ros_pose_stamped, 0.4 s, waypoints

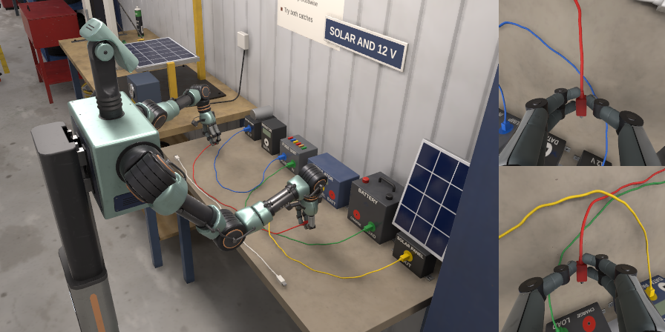R 609 -163 949, 12 24 -96, 16 95 26, 8, tips 0 -14 144, 12 8 145, -12 12 146. L 585 530 949, 11 -24 -96, -21 94 -26, 8, tips 0 13 144, 12 -10 146, -12 -13 146. Base. Camera -178 -1191 1964, 41 75 -52, 87 -49 -1
right_pose: {position: {x: 0.6093, y: -0.1635, z: 0.9486}, orientation: {x: 0.087, y: 0.987, z: 0.128, w: 0.047}}
right_gripper: {position: 0.0076}
right_thumb: {thumb_x: 0.0000, thumb_y: -0.0144, thumb_z: 0.1440}
right_index: {index_x: 0.0115, index_y: 0.0083, index_z: 0.1454}
right_middle: {middle_x: -0.0115, middle_y: 0.0123, middle_z: 0.1460}
left_pose: {position: {x: 0.5850, y: 0.5302, z: 0.9485}, orientation: {x: -0.110, y: 0.985, z: -0.129, w: 0.042}}
left_gripper: {position: 0.0076}
left_thumb: {thumb_x: 0.0000, thumb_y: 0.0132, thumb_z: 0.1443}
left_index: {index_x: 0.0115, index_y: -0.0097, index_z: 0.1456}
left_middle: {middle_x: -0.0115, middle_y: -0.0133, middle_z: 0.1460}
base: {forward: 0.0000, left: 0.0000, turn_left: 0.000}

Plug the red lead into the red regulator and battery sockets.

right_pose: {position: {x: 0.6093, y: -0.1642, z: 0.9483}, orientation: {x: 0.092, y: 0.987, z: 0.127, w: 0.047}}
right_gripper: {position: 0.0000}
right_thumb: {thumb_x: 0.0000, thumb_y: 0.0088, thumb_z: 0.1318}
right_index: {index_x: 0.0115, index_y: -0.0095, index_z: 0.1365}
right_middle: {middle_x: -0.0115, middle_y: -0.0072, middle_z: 0.1373}
left_pose: {position: {x: 0.5842, y: 0.5302, z: 0.9491}, orientation: {x: -0.117, y: 0.984, z: -0.129, w: 0.041}}
left_gripper: {position: 0.0000}
left_thumb: {thumb_x: 0.0000, thumb_y: -0.0101, thumb_z: 0.1318}
left_index: {index_x: 0.0115, index_y: 0.0079, index_z: 0.1375}
left_middle: {middle_x: -0.0115, middle_y: 0.0065, middle_z: 0.1373}
base: {forward: 0.0432, left: -0.0312, turn_left: 0.000}
